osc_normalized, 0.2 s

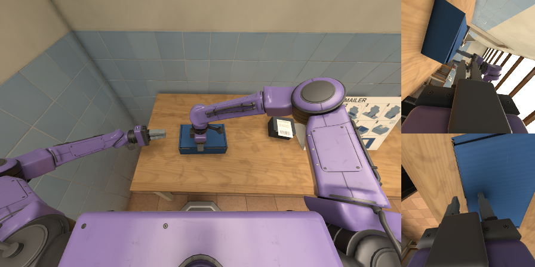R 438 2 99, -9 0 -100, 100 3 -9, 45. L 478 186 140, 20 -98 -9, 31 -3 95, 15. Base. Head 0 57. Camera 120 0 700, 54 0 -84, 0 -100 0

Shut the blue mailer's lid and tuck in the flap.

[-0.001, -0.003, -0.036, 0.000, 0.000, 0.000, 0.03, 0.000, 0.000, 0.000, 0.000, 0.000, 0.000, 0.70, 0.000, 0.000, 0.000, 0.000, 0.000]
